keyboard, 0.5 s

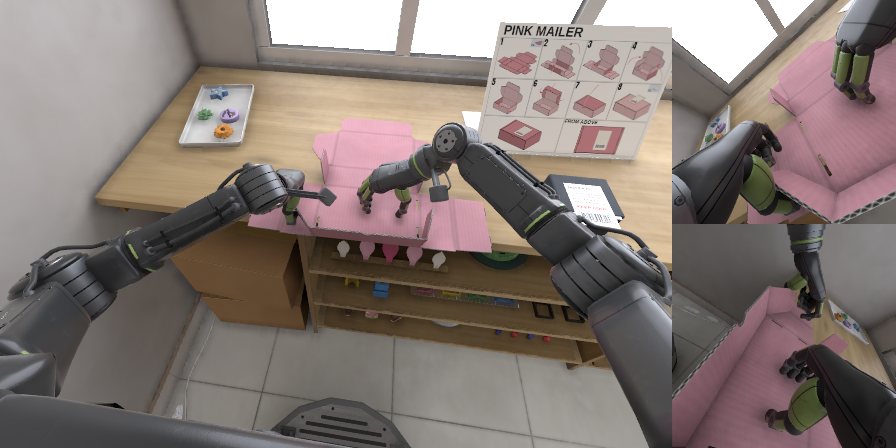R 106 552 459, 0 100 1, -97 0 24, 55, tips 16 11 124, 21 80 126, 4 82 125, -12 82 122, -27 84 109. L -88 546 461, 0 100 9, -13 9 -99, 25, tips 17 -19 106, 16 -74 108, 6 -43 74, -10 -40 66, -22 -39 60. Base. Head 8 53. Camera 1369, 0 80 60, 100 0 0

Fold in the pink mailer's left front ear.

R> z8 thumb -1 1 0 index -1 1 0 L> d30 r4 w9 k3 e7 x1
